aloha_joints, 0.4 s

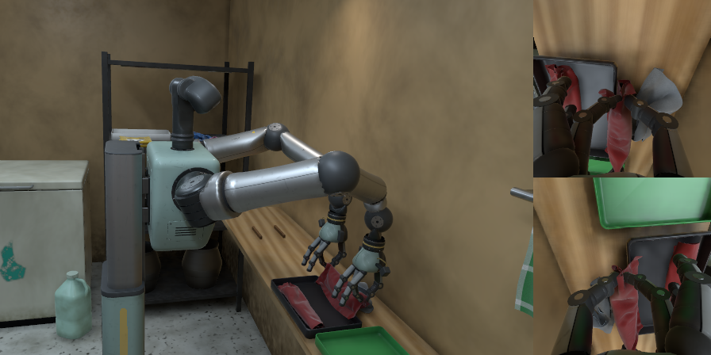R joints 118 41 -129 98 -71 22 -37, 531 -287 85, -8 0 -100, -100 -1 8, 0, tips 0 -11 145, 23 78 145, 0 7 146, -23 78 145. L joints 109 -5 -115 76 -69 29 -9, 529 -65 85, -7 -1 -100, 100 0 -7, 0, tips 0 11 144, 23 -78 145, 0 -6 145, -23 -78 145. Torso joints 711. Base. Camera -122 -1311 691, 31 92 -23, 95 -30 6
[1.907, -0.083, -2.009, 1.323, -1.202, 0.508, -0.160, 0.00, 0.000, 0.011, 0.144, 0.023, -0.078, 0.145, 0.000, -0.006, 0.145, -0.023, -0.078, 0.145, 2.064, 0.708, -2.245, 1.715, -1.231, 0.378, -0.649, 0.00, 0.000, -0.011, 0.145, 0.023, 0.078, 0.145, 0.000, 0.007, 0.146, -0.023, 0.078, 0.145, 0.711, 0.000, 0.000, 0.000]

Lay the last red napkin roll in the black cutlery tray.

[1.885, -0.089, -2.019, 1.308, -1.195, 0.510, -0.169, 0.00, 0.000, 0.004, 0.141, 0.023, -0.078, 0.145, 0.000, 0.004, 0.140, -0.023, -0.077, 0.145, 2.037, 0.698, -2.248, 1.700, -1.223, 0.377, -0.652, 0.00, 0.000, -0.001, 0.141, 0.023, 0.078, 0.145, 0.000, -0.006, 0.140, -0.023, 0.078, 0.144, 0.711, 0.000, 0.000, 0.000]
